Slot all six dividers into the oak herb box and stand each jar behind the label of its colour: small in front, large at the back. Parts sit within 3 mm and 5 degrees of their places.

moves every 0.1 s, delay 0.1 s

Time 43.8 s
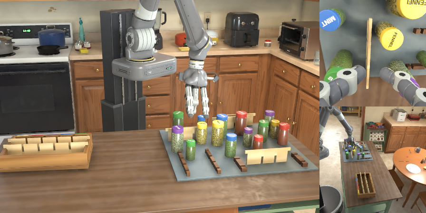C520 R531634587490599487515489402020t500477676i530625657m500521678r470624657e501490648

R499524500
R500530500
R500529500
R500524500
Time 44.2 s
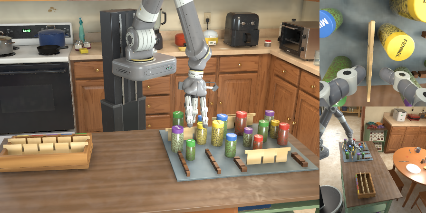C520 R531645587490599488515489402020t500477676i530625657m500521678r470624657e506494642

R500517500
R500511500
R500505500
hold
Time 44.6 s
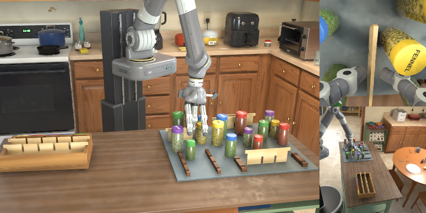C520 R531652587490599488515489402020t500477676i530625657m500521678r470624657e511499638

hold
Rt500504500m500495500
Rt500505500
Rt500505500m500494500
Rt500505500m500494500
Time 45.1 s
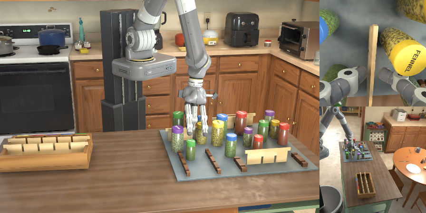C520 R531652587490599487515489402015t500480676i530625657m500518678r470624657e511499638

Rt500505500m500494500
Rt500505500m500494500
Rt500505500m500494500
Rt500503498i500499501m500494497
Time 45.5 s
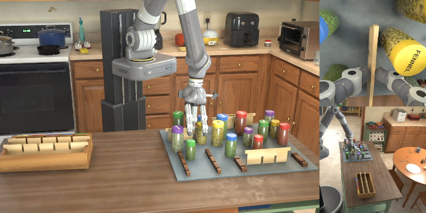C520 R531652587490599487515489402004t500485676i530625657m500512679r470624657e511499638

Rt500511495i500494505m500482491r500495505
Rt500518490i500493506m500471483r500493506
R500499500t500521490i500493506m500469482r500493506
R500491500i500492506m500469482r500492506
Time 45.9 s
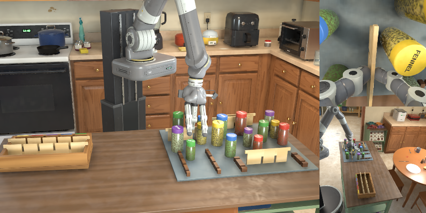C520 R531652587490599487515489402000t500486675i530621660m500510678r470621660e511499638

R500480500i500492506r500492506
R499467500i500492506r500492506
R495457499i500492505r500492505
R483456496500498501500i500492505r500492505
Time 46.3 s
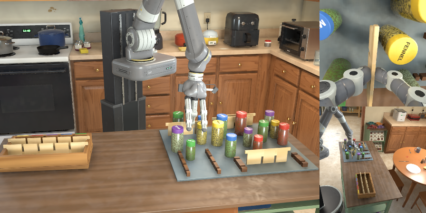C520 R531644587490599487515489402000t500487675i530612667m500510678r470612667e506494643

R469461493500495501500i500493504r500493504
R454471489500493500500i500493504r500492504
R442481487501490501500
R437489486501486501500i500495502r500494503
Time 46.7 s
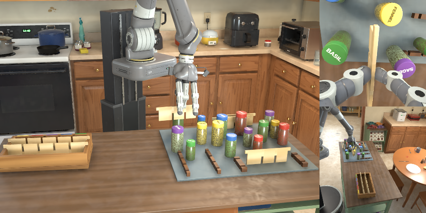C520 R518627584491599486522488403000t500487675i530603673m500510678r470603673e493486653

R436494486500484501500r500494502
R436497486500483502500i500497501r500495502
R438500487500482502500i500496501
R440502487499481501500
